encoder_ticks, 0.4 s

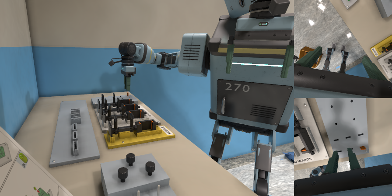R joints -45 43 92 125 88 -104 27, 146 -596 81, 1 0 -100, -63 -78 -1, 26. L joints 147 12 -86 94 116 -97 84, 432 -4 250, 0 0 -100, 0 -100 0, 110. Torso joints 342. Base. Camera 969 -13 300, -84 -47 -27, -49 87 2
1535,2543,3095,3466,3054,863,2352,26,3723,2190,1068,3116,3366,943,3003,110,342,0,0,2048

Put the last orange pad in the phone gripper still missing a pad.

1533,2462,3082,3400,3009,882,2204,26,3723,2190,1067,3116,3366,943,3002,110,342,0,0,2048
